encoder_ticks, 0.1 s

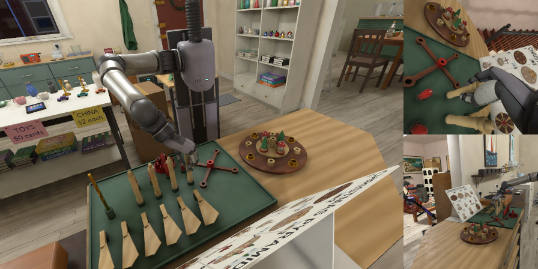R joints 108 50 58 81 -46 -47 -51, 566 -169 95, 0 0 -100, 47 89 0, 11, tips 13 26 105, 17 52 106, 3 46 105, -11 49 102. Torso joints 745. Base. Camera 1015 -211 485, -82 17 -54, 25 97 -7
3274,2615,2709,2968,1519,1512,1464,11,13,26,105,17,52,106,3,46,105,-11,49,102,745,0,0,2048

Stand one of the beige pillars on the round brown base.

3286,2615,2709,2968,1520,1503,1470,6,13,31,104,17,49,106,3,46,104,-11,43,102,745,0,0,2048
